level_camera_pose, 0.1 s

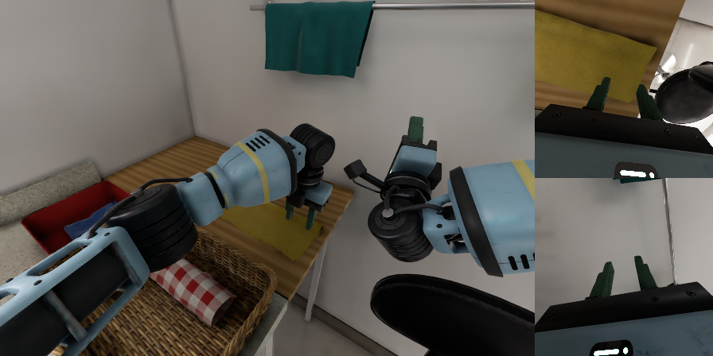R 272 186 416, 38 -35 86, -14 -94 -31, 36. L 80 424 427, -3 100 3, 82 4 -58, 45. Base. Head 10 35. Camera 1391, 0 57 82, 100 0 0
R568547354538465586486406469036 L520606357497600503582504442045 B500500500 E500500

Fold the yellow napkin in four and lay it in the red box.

R568546355538463585484407466036 L521606356497600503583504444045 E500499
